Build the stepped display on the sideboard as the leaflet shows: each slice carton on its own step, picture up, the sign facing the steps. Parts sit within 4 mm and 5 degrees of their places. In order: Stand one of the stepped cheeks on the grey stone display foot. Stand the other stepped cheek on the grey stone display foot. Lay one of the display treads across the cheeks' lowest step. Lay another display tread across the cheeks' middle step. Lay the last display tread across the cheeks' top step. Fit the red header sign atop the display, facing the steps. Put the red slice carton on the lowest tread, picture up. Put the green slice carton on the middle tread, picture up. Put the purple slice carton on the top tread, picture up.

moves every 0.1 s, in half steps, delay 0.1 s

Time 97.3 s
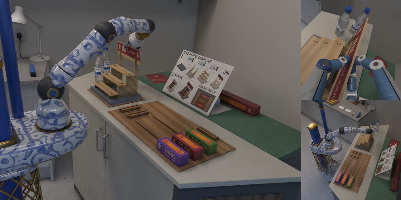C523 R474597676454564561582504557000t500492646i505505644m495505644e456554570

R500506500
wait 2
Rt500522486i477485480m523484480
Rt500508496i491494494m509494494
Rt500499500i501500500m499500500
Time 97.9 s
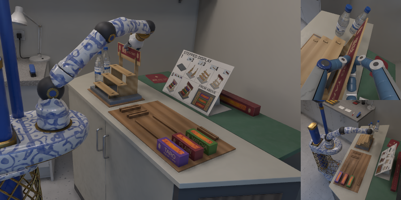C523 R474598676454564561582504557000t500492646i505505644m495505644e456555570

Rt500499500i501501500m499501500
Rt500499500i501501500m499501500
Rt500499499i501501499m498500499
Rt500494499i505502500m495502500
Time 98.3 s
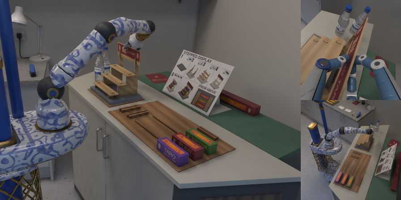C523 R474598676454564561582504557005t500489647i508507645m493507645e456555570

Rt500487500i511505501m489504501
Rt500484501i514506502m485506502
Rt500489501
hold
